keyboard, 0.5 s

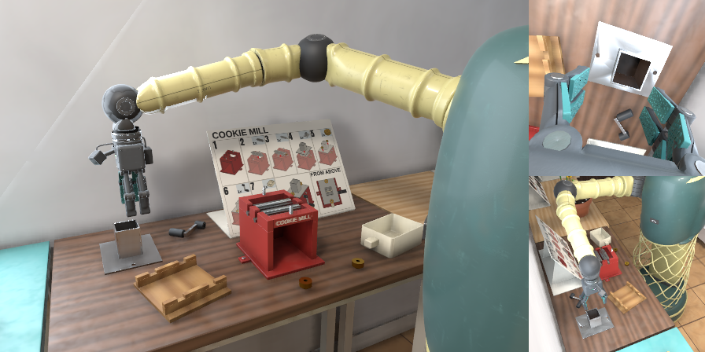R -307 335 852, 0 100 0, -44 0 90, 80. Base. Camera 469, 0 30 95, 100 1 0

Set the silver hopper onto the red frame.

> a23 f21 w2
